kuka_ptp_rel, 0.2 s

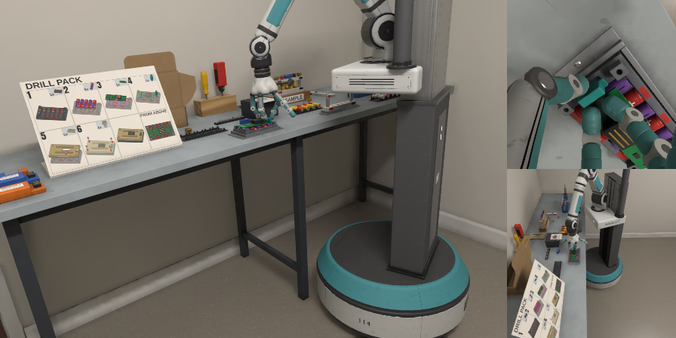R joints -38 25 122 0 35 -28, 398 261 865, -4 -3 -100, 41 91 -4, 20, tips 0 -18 147, 112 -36 130, 11 15 146, -10 14 147, -112 -36 130. Torso joints 668. Base. Camera -376 1472 1183, 54 -77 -34, -83 -55 -8

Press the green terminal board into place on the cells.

PTP_REL {A1 -0.05, A2 -0.59, A3 0.00, A4 0.00, A5 0.58, A6 0.05}
GRIP(23.6)
SET_thumb({thumb_x 0.0, thumb_y -3.6, thumb_z 0.0})
SET_middle({middle_x 2.0, middle_y 2.9, middle_z 0.0})
SET_ring({ring_x -2.0, ring_y 2.7, ring_z 0.0})
